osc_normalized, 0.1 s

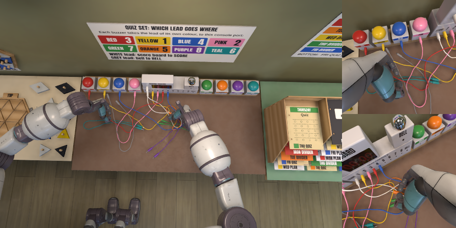R 713 -410 87, -9 69 -72, 57 -56 -60, 0, tips 25 43 133, 28 68 136, 9 56 78. L 693 -62 94, -49 -35 -80, -79 -21 58, 10, tips 24 -37 133, 26 -80 135, 9 -54 93. Base. Camera 469 -406 1236, 22 0 -98, 3 -100 1

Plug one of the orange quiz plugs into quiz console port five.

[0.035, -0.002, -0.009, 0.028, 0.024, -0.114, 1.00, 0.000, 0.000, 0.000, 0.000, 0.000, 0.000, 0.000, 0.000, 0.000, 0.000, 0.000, 0.000, 0.000, 0.000, 0.000, 0.83, 0.000, 0.000, 0.000, 0.000, 0.000, 0.000, 0.000, 0.000, 0.000, 0.000, 0.000, 0.000]
